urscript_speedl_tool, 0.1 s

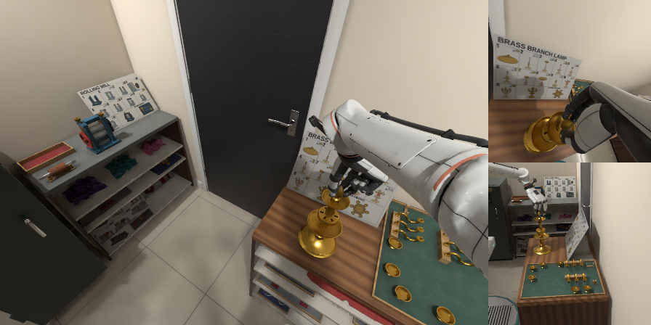R 299 505 435, -13 99 -3, 93 13 35, 21, tips 21 43 176, 34 86 178, 9 86 178, -14 60 80, -31 59 72. Base. Camera 1591, 0 67 75, 100 0 0

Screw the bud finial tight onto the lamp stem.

speedl(in_tool([0.000, 0.000, 0.000, -0.01, 0.24, 1.73]), a=5)
rq_move(243)
set_thumb([0.000, 0.000, 0.000])
set_index([0.000, 0.000, 0.000])
set_middle([0.000, 0.000, 0.000])
set_ring([0.000, 0.000, 0.000])
set_little([0.000, 0.000, 0.000])
set_base([0.000, 0.000, 0.00])
